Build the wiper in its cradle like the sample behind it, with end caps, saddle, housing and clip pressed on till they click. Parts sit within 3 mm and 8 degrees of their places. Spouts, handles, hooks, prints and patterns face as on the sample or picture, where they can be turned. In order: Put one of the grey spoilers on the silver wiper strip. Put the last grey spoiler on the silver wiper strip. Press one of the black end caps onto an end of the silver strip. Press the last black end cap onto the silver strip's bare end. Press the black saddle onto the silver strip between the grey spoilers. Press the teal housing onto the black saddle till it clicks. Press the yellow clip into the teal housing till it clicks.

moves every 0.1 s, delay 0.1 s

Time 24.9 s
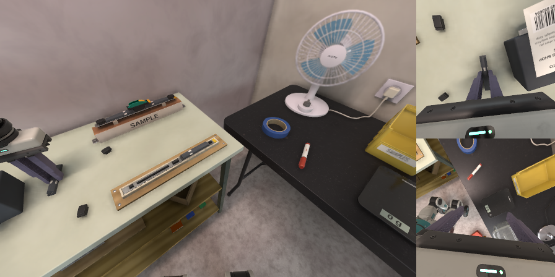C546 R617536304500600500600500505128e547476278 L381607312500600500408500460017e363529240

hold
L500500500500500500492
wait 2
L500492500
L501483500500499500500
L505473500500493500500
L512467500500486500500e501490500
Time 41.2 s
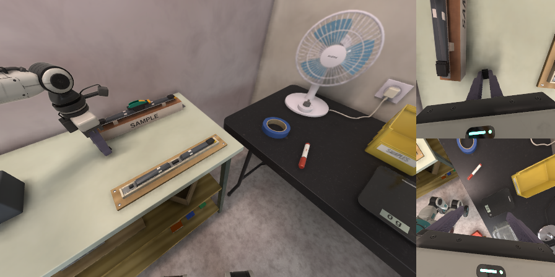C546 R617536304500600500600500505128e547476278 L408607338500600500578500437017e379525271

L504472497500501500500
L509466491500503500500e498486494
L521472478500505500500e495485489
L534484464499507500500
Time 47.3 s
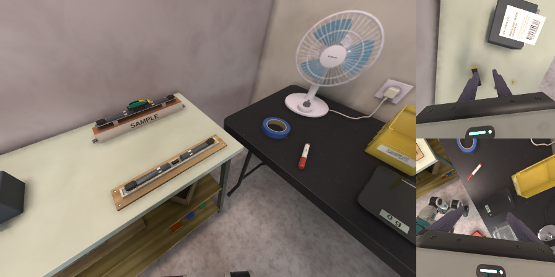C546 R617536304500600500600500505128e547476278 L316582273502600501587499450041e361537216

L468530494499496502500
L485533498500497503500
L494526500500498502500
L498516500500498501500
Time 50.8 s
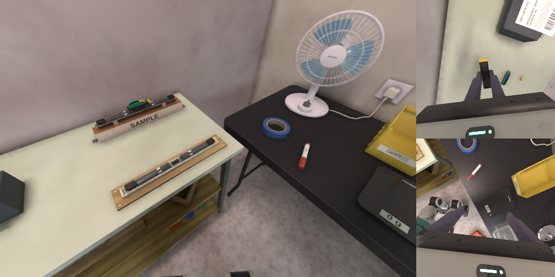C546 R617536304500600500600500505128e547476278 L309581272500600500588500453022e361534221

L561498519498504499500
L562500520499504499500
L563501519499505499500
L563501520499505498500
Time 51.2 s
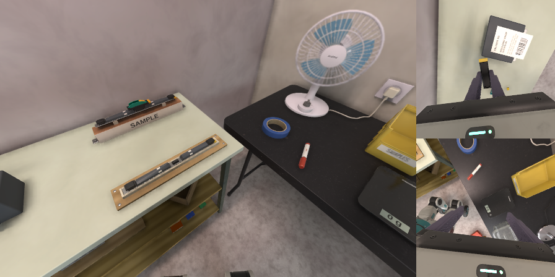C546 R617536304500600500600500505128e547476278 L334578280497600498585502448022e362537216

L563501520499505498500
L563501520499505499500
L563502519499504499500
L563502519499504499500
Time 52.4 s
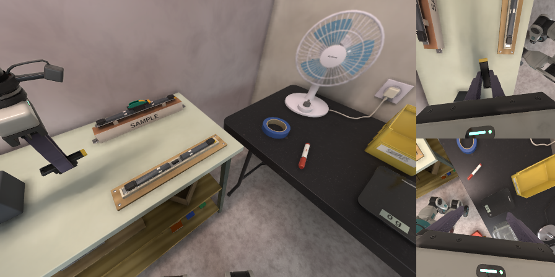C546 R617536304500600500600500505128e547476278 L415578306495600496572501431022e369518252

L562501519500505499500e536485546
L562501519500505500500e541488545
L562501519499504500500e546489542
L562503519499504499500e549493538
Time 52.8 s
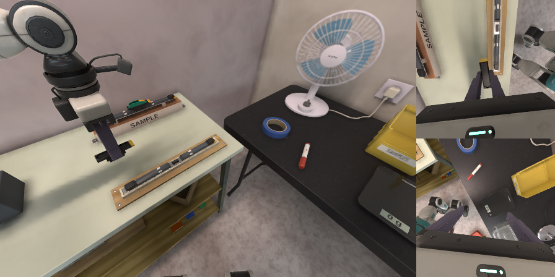C546 R617536304500600500600500505128e547476278 L442578314494600496568501426022e386510273

L559509518500504499500e549499534
L553518516500504500500e546505529
L535529511500504500500e531512520
L516535505500503499500e513516511
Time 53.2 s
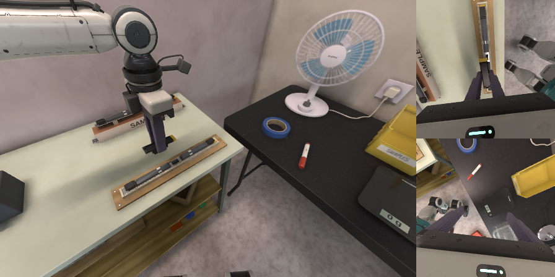C546 R617536304500600500600500505128e547476278 L467582322493600494563500422022e407509288

L505529501500502499500
L501518499
L500509500
hold
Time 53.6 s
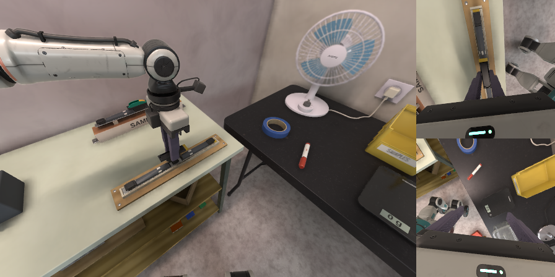C546 R617535304500600500600500505128e547476278 L472594323493600495560500420022e411515292

L500501500
hold
hold
L503505502
L504511503501501499500
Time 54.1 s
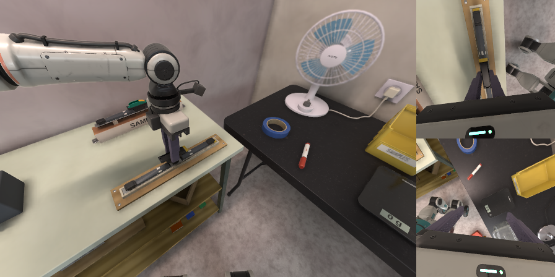C546 R617536304500600500600500505128e547476278 L472595323493600494560500420022e411515292

L502511502503501496500
L499508499505500494500
L499507498504500495500
L499508499501500498500
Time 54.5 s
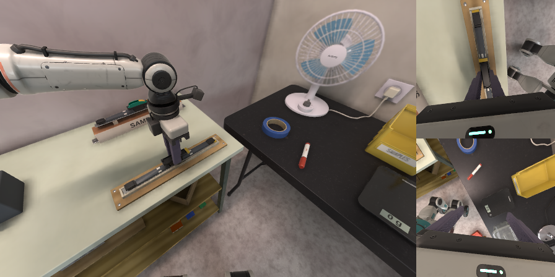C546 R617536304500600500600500505128e547476278 L473599324498600499560500420022e408518291

L499510499
L499514498
L499514498
L499514498498500500500
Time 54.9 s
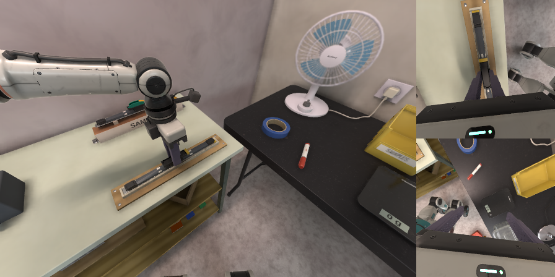C546 R617536304500600500600500505128e547476278 L473600324500600501560500420022e406519291

hold
hold
L499508499499500501500
L499503499500500501512
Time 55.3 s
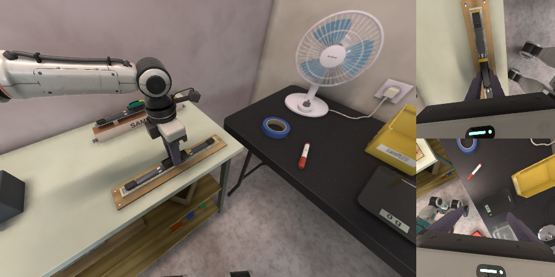C546 R617536304500600500600500505128e547476278 L473600324500600500560500420022e406519291

L500502500
hold
L500500500
L500498500
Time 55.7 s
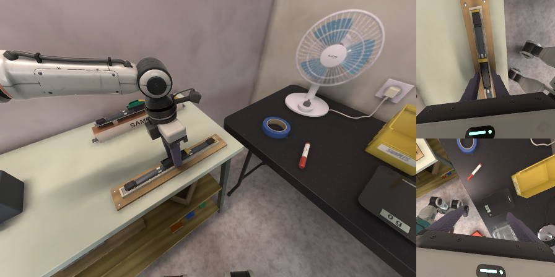C546 R617535304500600500600500505128e547476278 L473600324500600500560500420034e407519291

L500491500e501493499
L500483500e499489497
L498472499e497486495
L493464496e493482491
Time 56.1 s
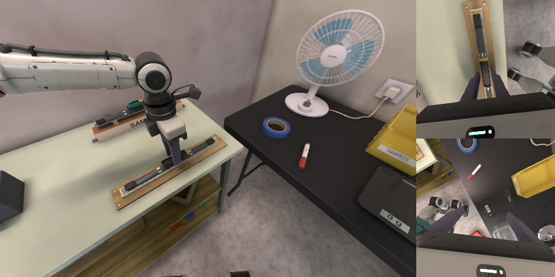C546 R617536304500600500600500505128e547476278 L473596324500600500560500420034e407516290

L477466489
L461474481499501500500
L451487475
L446497473
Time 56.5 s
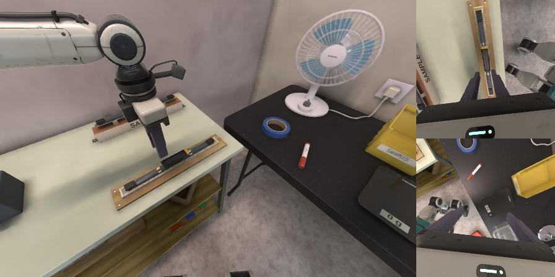C546 R617536304500600500600500505128e547476278 L463582319500600500559500419034e397510283

L445500473500501500500e456508458
L445500473e460509454
L446501473e464514452
L445501473499501501500e468517449
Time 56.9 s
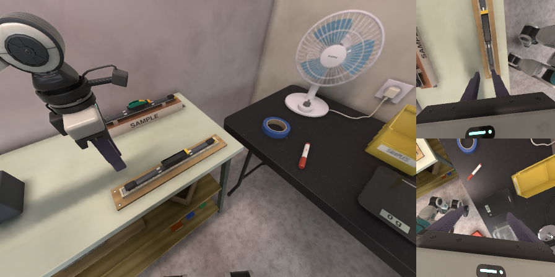C546 R617536304500600500600500505128e547476278 L439581307501600501558500419034e377514264

L445501473
L445501473
L445501473499501501500
L444501473
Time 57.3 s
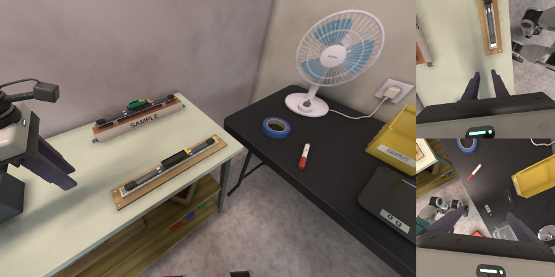C546 R617536304500600500600500505128e547476278 L415581295501600501558500418034e364524240

L444500473
L445500473500501501500
L445501473
L444501473499501501500
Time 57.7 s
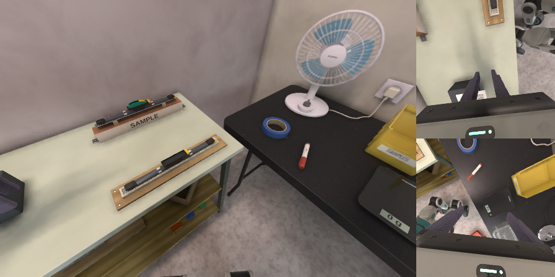C546 R617536304500600500600500505128e547476278 L391581283501600501556500417034e361536217

L444501473
L444500473e507504471
L444500473e507493472
L444500473500501501500e507485475
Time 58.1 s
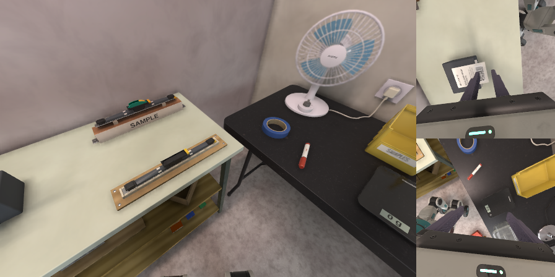C546 R617536304500600500600500505128e547476278 L366581271501600500555500417034e364542202

L444500473e507480477
Re499500501 L444500473500501501500e506475483
L443501473e505473490
L444502474500501502500e502480497
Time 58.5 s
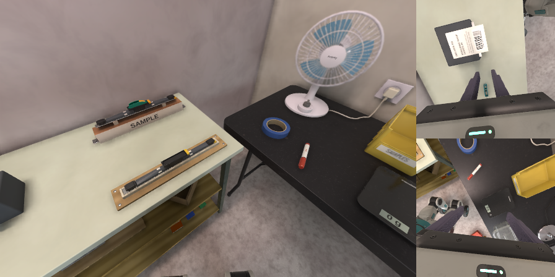C546 R617536304500600500600500505128e547476278 L342582259502600500554499416034e367535192

L449512476e499493502
L456525479
L472534488499501502500
L489536495
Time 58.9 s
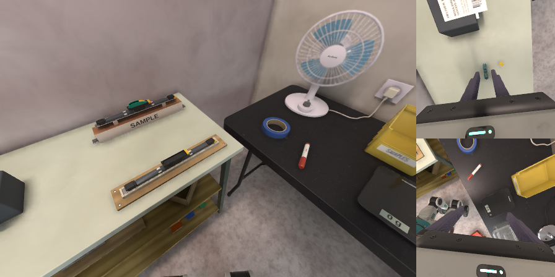C546 R617536304500600500600500505128e547476278 L321587249501600501554500416034e368530191

L497528499
L498517500
L499509500
hold
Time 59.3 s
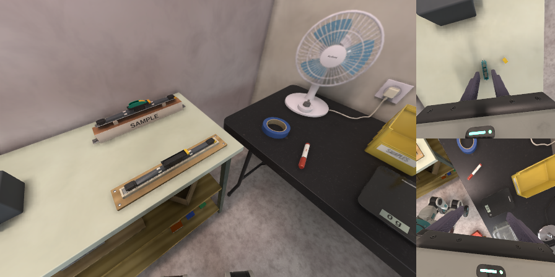C546 R617536304500600500600500505128e547476278 L318599247500600500553500415034e368530192

hold
hold
L499505500
L499510500
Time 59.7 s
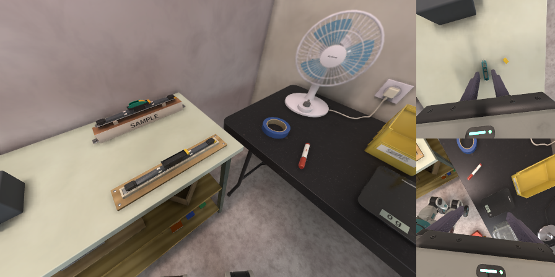C546 R617536304500600500600500505128e547476278 L317600247500600500553500415034e368530191

L500511501
L500511500
L500508500
L500505500
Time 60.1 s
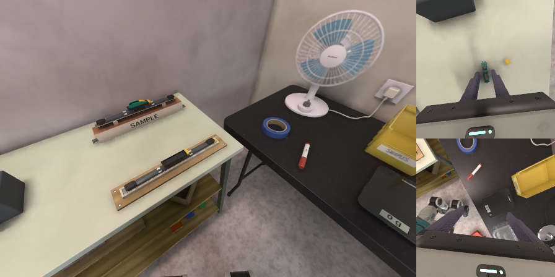C546 R617536304500600500600500505128e547476278 L317605247500600499553500415034e367531192

hold
hold
L500500500501500500466
hold
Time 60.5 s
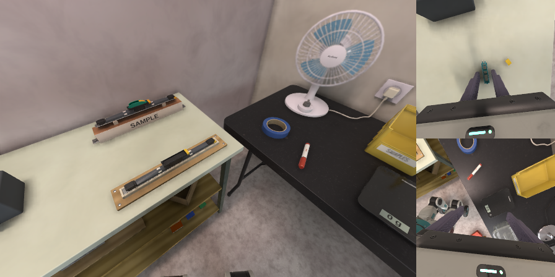C546 R617536304500600500600500505128e547476278 L317606248500600500553500415034e367531192

hold
hold
hold
hold
